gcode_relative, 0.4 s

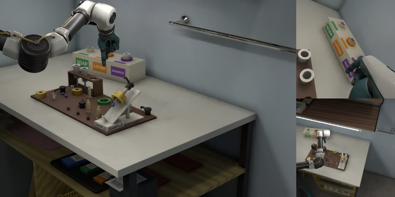R 501 -522 934, 1 0 -100, 93 38 0, 48, tips 15 4 124, 15 90 126, 6 44 74, -10 40 66, -22 39 59. Base. Camera -1131 -1425 1469, 86 38 -35, 40 -91 0

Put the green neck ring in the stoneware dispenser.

G91 G1 X-54.4 Y-26.0 Z-12.5 A0.2 B0.3 C16.0 S48.9
